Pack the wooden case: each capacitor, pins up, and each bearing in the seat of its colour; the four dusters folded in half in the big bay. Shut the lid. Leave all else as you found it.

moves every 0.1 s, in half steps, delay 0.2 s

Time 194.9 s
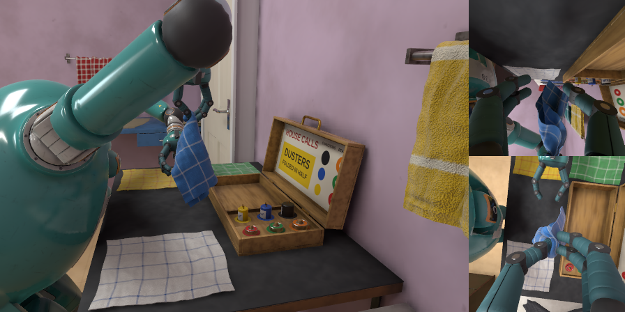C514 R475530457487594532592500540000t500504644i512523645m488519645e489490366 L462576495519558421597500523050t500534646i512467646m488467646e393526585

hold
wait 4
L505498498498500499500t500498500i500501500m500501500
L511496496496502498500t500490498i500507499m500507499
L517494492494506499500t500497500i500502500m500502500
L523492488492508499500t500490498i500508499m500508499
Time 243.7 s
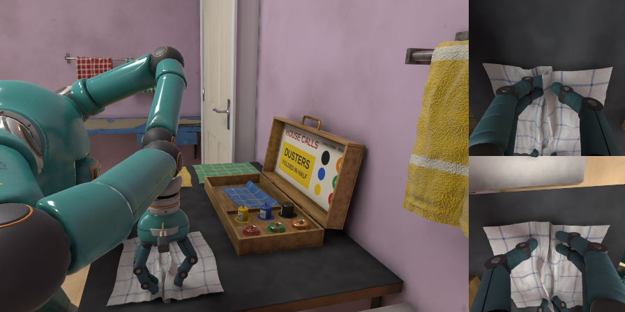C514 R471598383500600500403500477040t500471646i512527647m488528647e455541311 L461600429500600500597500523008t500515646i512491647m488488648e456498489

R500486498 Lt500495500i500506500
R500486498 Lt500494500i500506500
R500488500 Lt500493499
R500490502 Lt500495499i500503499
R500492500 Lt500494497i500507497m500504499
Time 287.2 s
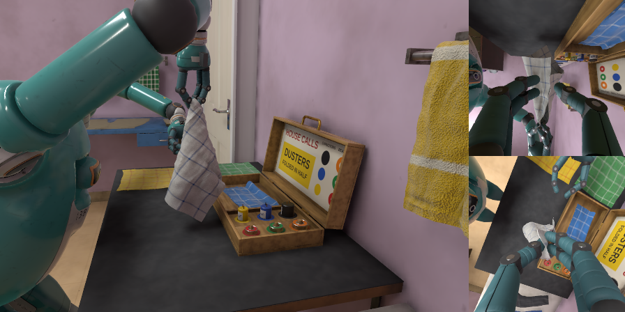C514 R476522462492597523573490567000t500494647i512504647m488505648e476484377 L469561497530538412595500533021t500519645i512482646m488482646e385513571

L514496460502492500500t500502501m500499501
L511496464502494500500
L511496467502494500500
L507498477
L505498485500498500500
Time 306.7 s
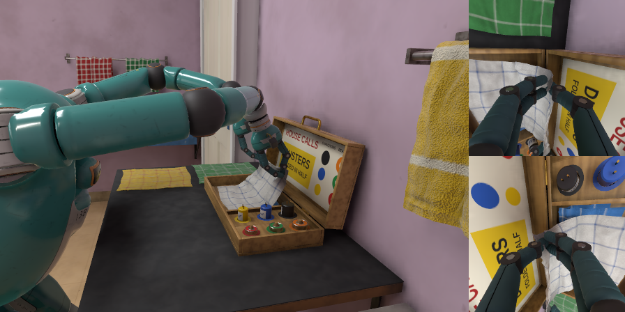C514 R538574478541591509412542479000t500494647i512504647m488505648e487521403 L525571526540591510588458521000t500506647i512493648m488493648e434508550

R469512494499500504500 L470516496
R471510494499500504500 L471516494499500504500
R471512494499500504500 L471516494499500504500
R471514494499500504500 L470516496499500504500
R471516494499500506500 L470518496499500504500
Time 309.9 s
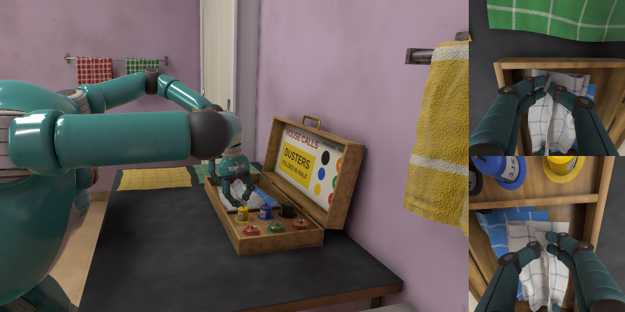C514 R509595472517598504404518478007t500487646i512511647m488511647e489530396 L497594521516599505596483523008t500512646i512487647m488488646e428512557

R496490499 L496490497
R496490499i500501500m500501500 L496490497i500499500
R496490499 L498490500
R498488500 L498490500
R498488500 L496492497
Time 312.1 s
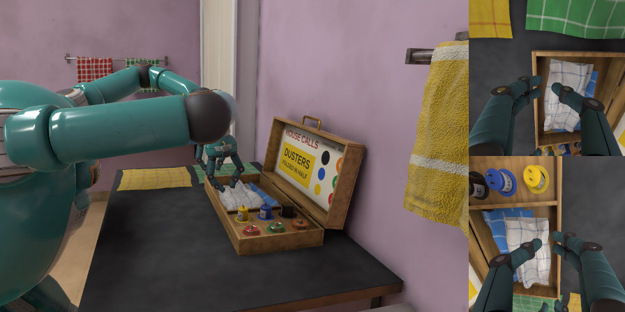C514 R496581467513599503404513477014t500484645i512515647m488515646e490521391 L485580515513599503596487523014t500516645i512485646m488485646e420506559

R443504478498500508500m500501500 L442502476497500505500
R441502480499500506500 L442502476497500505500t500501500
R443502478499500506500 L444502476499500506500
R443502478499500506500 L444500476499500506500
R443502478497500505500e499492496 L444500476498500508500
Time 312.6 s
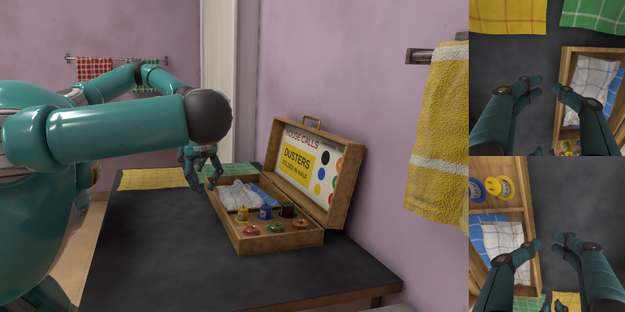C514 R481580462508600502403508477014t500484646i512515647m488514646e490521387 L469580509509600501597491523014t500516645i512485647m488485647e415505562

R443502478497500505500 L444502476498500508500
R443502478499500506500 L444502476499500506500
R447504479498500508500 L447502477499500506500
R455500483499500506500 L455500481
R462500486499500504500 L462502484499500504500
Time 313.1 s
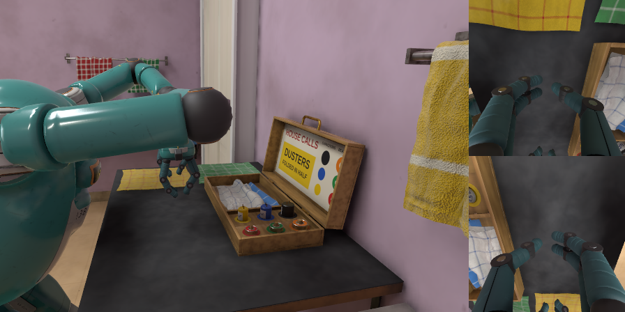C514 R465581456503600501403503476014t500484646i512515647m488515646e490521386 L454581502503600501597497523014t500516645i512485647m488485647e412504563

R473500491499500504500 L474502489
R485502495 L485500493
L495500497500500502500
R498500500 L498500500
hold
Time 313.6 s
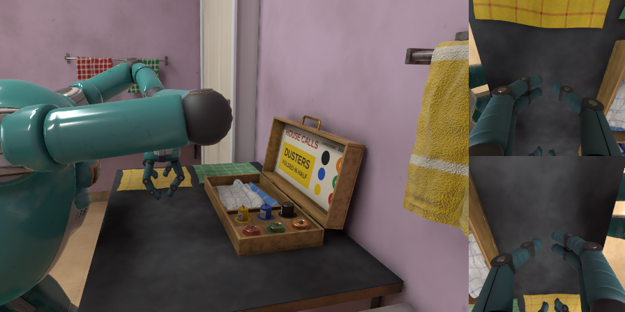C514 R457581453500600500403500477014t500484646i512515647m488515646e490521386 L446581499501600500597499524014t500516645i512485647m488485647e412504563

hold
hold
B500503500
B500507500
B499512500
B499516500
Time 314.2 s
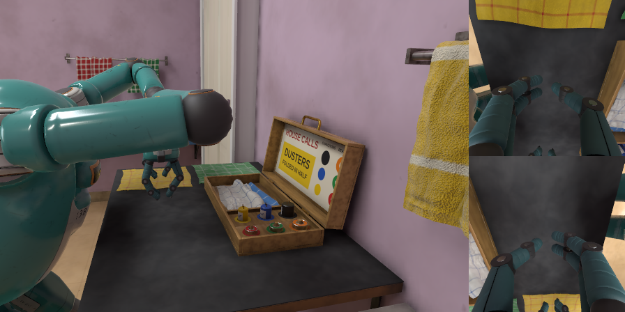C514 R457581454500600500403500477014t500484646i512515647m488515646e490521387 L446581500500600500597500523014t500516645i512485647m488485647e411504564

B499519499
B499522499
B499525499
B499528499
B498531499
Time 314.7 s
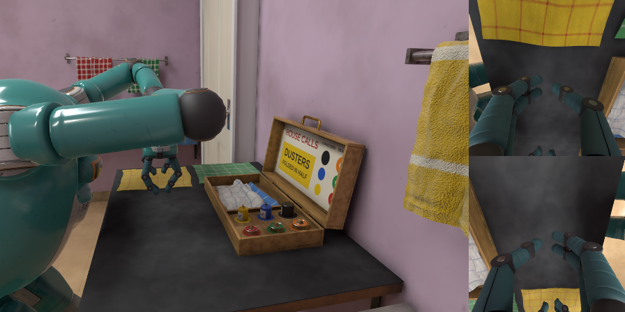C514 R454581464500600500403500477014t500484646i512515647m488515646e487521397 L443581510500600500597500523014t500516645i512485647m488485647e408504574

B498533500
B498534500
B498536499
B498537499
R500500502 B498538499
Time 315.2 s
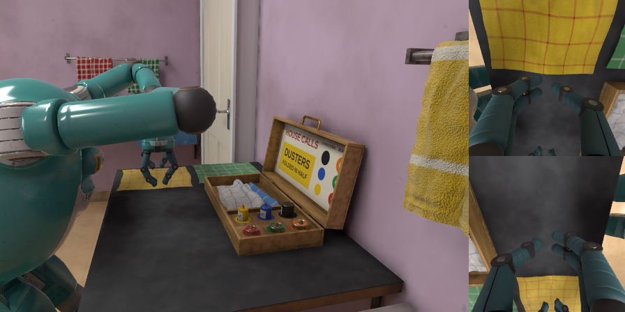C514 R449581481500600500403500477014t500484646i512515647m488515646e481521414 L438581528500600500597500523014t500516645i512485647m488485647e404504592

B498539499
B498538499
B498537499
B498536499
B498535499
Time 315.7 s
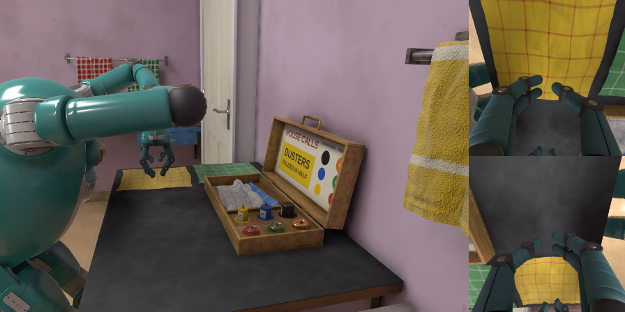C514 R443581501500600500403500477014t500484646i512515647m488515646e475521434 L432581548500600500597500523014t500516645i512485647m488485647e398504612

B498534499
B498532499
B499529499
B499526500
B499522500
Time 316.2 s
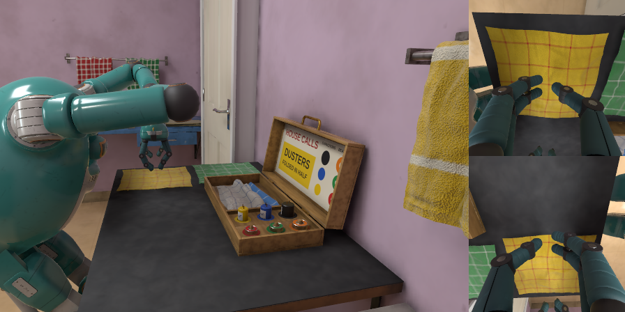C514 R438581518500600500403500478014t500484646i512515647m488515646e470521451 L427581565500600500597500522014t500516645i512485647m488485647e394504629

B499519499
B499516499
B499512500
B499508500
B500505500
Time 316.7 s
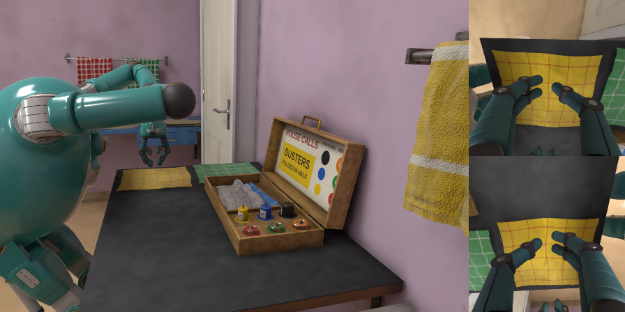C514 R435581528500600500402500478014t500484646i512515647m488515646e467521460 L424581574500600500598500522014t500516645i512485647m488485647e391504638

hold
hold
hold
hold
hold
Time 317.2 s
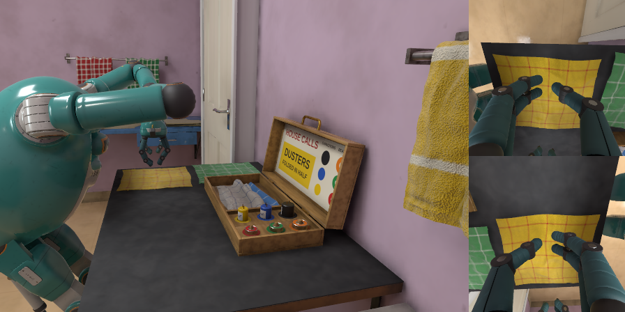C514 R435581529500600500402500478014t500484646i512515647m488515646e467521461 L424581575500600500598500522014t500516645i512485647m488485647e391504639

hold
Rt500484500
Rt500483500
Rt500483500
Rt500485499
hold
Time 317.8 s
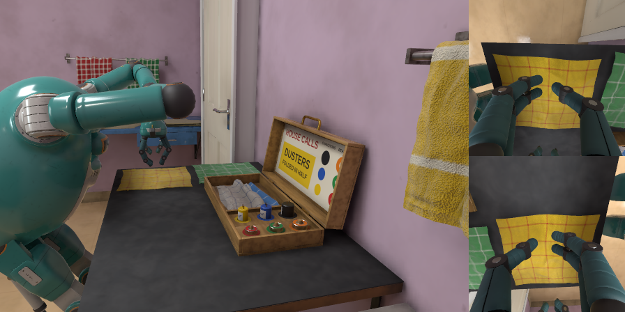C514 R435581529500600500402500478028t500470646i512515647m488515646e467521461 L424581575500600500598500522014t500516645i512485647m488485647e391504639

hold
hold
hold
hold
Lt500517501
Lt500518501
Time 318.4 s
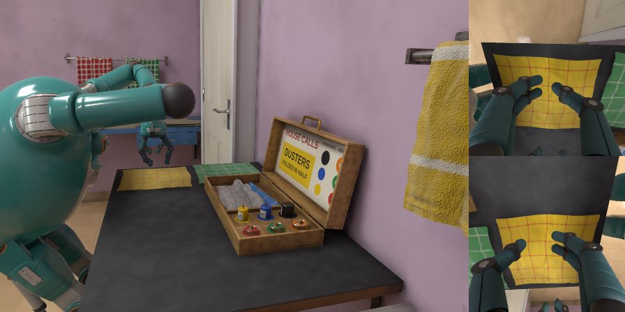C514 R435581529500600500402500478040t500458645i512515647m488515646e467521461 L424581575500600500598500522014t500516645i512485647m488485647e391504639

Lt500518500
Lt500514499
hold
hold
hold
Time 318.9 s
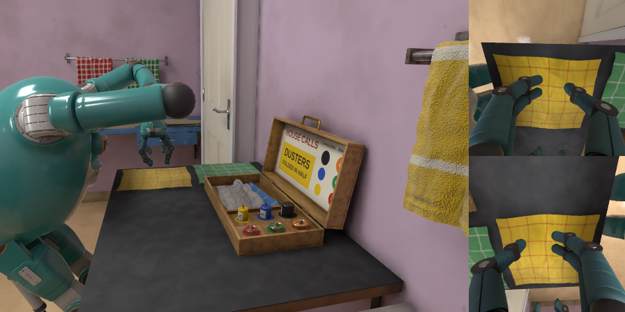C514 R435581529500600500402500478040t500458645i512515647m488515646e467521461 L424581575500600500598500522038t500540646i512485647m488485647e391504639

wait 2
R498506500 L500506500
R498512500 L498512500
R496520501 L496518499
R494526501 L494524499500500502500
R494530499500500502500 L494528499
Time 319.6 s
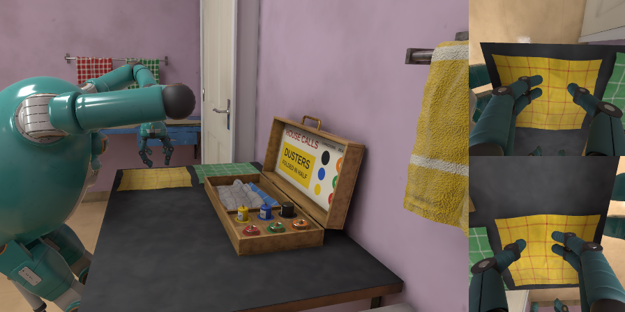C514 R435583529500600500402500478040t500458645i512515647m488515646e467523462 L424583575500600500598500522039t500542645i512485647m488485647e391505639

R494530499 L496528499
R494528501 L496526501
R492528500500498500500 L496526501
R494528501500498502500 L494528499500498502500
R494530501 L494528499
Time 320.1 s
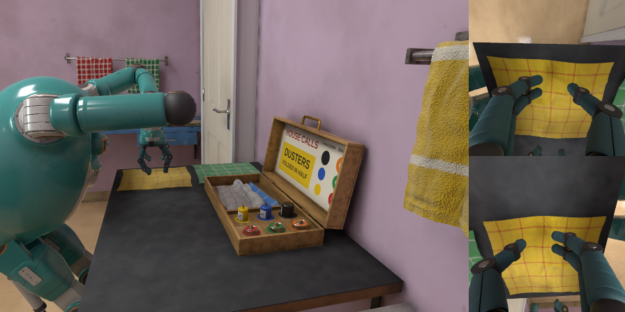C514 R433591529499600500403499478040t500458645i512515647m488515646e467528463 L423590575500600500598500522039t500542645i512485647m488485647e394508640

R496530499 L496528499
R496528499 L496526499
R498524500 L498524500
R498522500 L500522500e509502498
R500516500 L500516500e507500497
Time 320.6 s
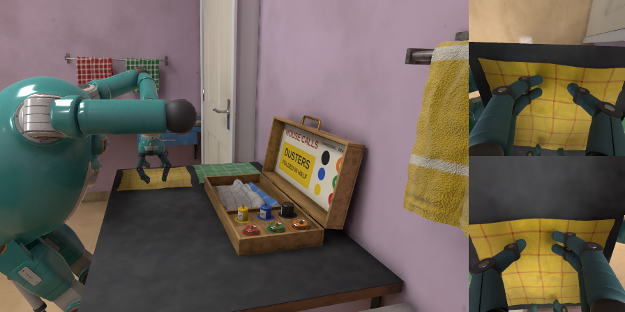C514 R431598529498600500403498477040t500458645i512515647m488515646e467533464 L422598575499600500597501523039t500542645i512485647m488485647e397512639

R500510500 L500510500
R500504500
R500502500
hold
hold
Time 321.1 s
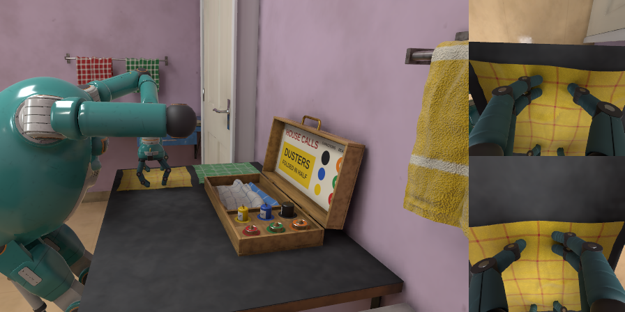C514 R431601529498600500403498477040t500458645i512515646m488515646e467535464 L422601575499600500597501523039t500542645i512486647m488486647e398512639

R500504500
R500504500500500498500 L502504500500500502500
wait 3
Rt500510500
hold
hold
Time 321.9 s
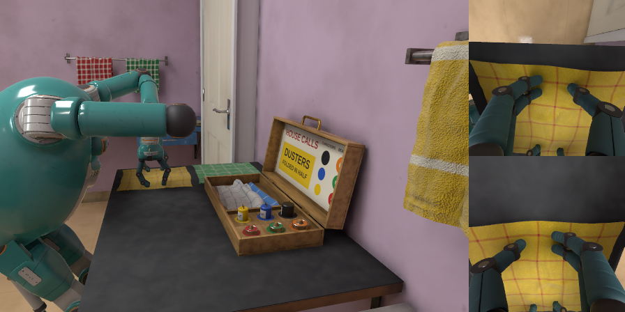C514 R431601529499600500403499477039t500458645i512515646m488514646e467535464 L422601575498600500597502523039t500542645i512485647m488485647e398512639

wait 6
Lt500491500
hold
Lt500491500
hold
Ri500499500
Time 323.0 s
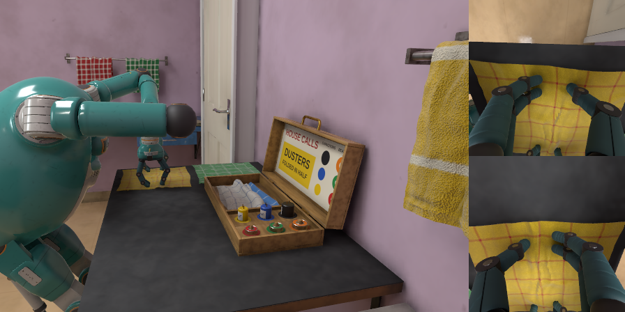C514 R431601529499600500403499477033t500465646i512516646m488515646e467534464 L422600575499600500597501523036t500538646i512485647m488485647e398512639

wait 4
Lt500483500
Lt500484501
Lt500484501
Lt500483499
Lt500484498
hold
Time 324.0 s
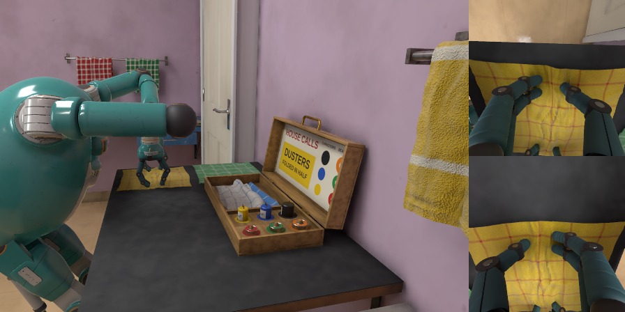C514 R431601529499600500403499477033t500465645i512516646m488515646e467534464 L423600575500600500597500523026t500528648i512485647m488485647e398512639

L492508500t500490498
hold
hold
Rt500510500
Rt500515501
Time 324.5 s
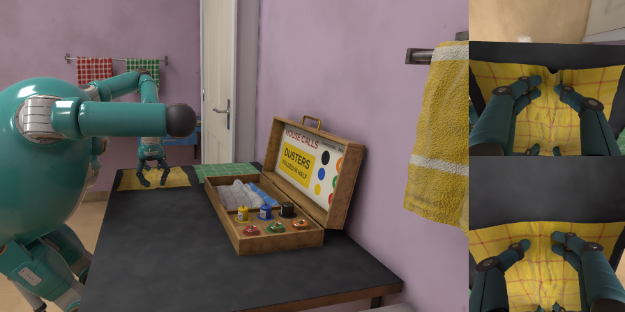C514 R431601529499600500403499477033t500465645i512516646m488515646e467534464 L422600575499600500597501523014t500517646i512485647m488485647e398512639

Rt500515501
Rt500516500
Rt500517498
hold
hold
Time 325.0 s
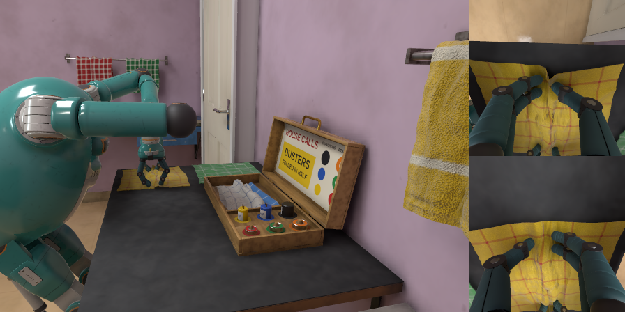C514 R432601529500600501403501477023t500475648i512515646m488515646e467534464 L423600575499600500597501523014t500516646i512485647m488485647e398512639

hold
hold
L496504501
R496504499
L498504502
R498504500
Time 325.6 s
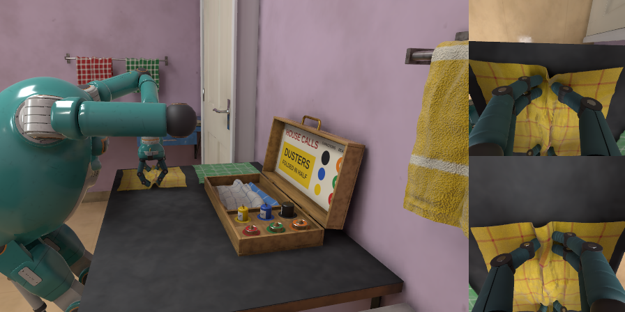C514 R432601529500600500403500477014t500483646i512515646m488515646e467534464 L422600575499600500597501523013t500515646i512485647m488485647e398512639

hold
hold
Lt500492499
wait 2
Lt500497499
hold
